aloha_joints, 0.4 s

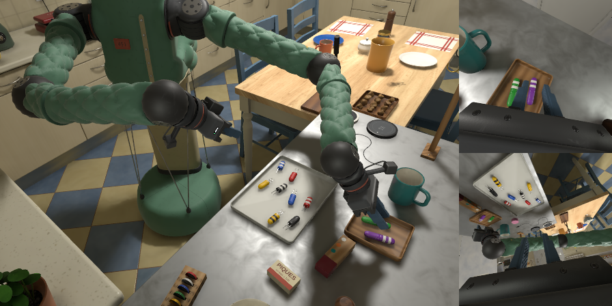R joints 86 -7 -72 61 -60 82 121, 752 407 1161, -48 56 -67, -79 -61 6, 28. L joints 57 65 -54 81 -144 84 80, 861 785 945, 26 59 -76, 92 -38 1, 28. Torso joints 671. Camera 1370 445 1615, -76 -6 -65, -3 100 -6
[0.990, 1.126, -0.936, 1.409, -2.520, 1.472, 1.397, 0.25, 1.504, -0.115, -1.254, 1.065, -1.054, 1.425, 2.119, 0.25, 0.671]

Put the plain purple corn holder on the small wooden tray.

[1.044, 1.140, -0.911, 1.471, -2.500, 1.571, 1.373, 0.25, 1.504, -0.117, -1.254, 1.061, -1.054, 1.426, 2.117, 0.25, 0.671]
